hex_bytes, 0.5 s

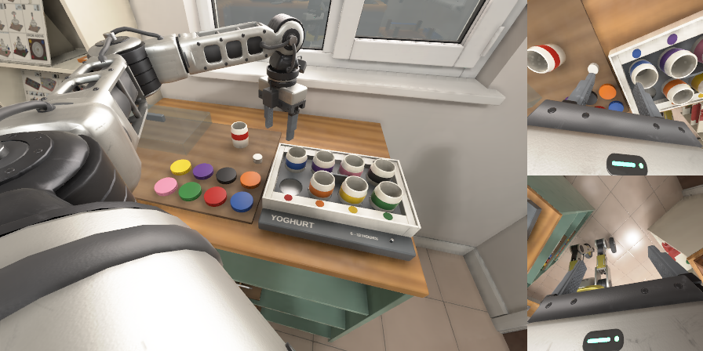R 395 161 -100, 0 100 0, 70 0 -72, 110. L 41 303 473, 0 100 0, 66 0 -75, 68. Base. Head 46 45. Camera 446, 0 71 70, 100 0 0

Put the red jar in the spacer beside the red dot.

80080080080080080000077425D88F800800800613800800800800800
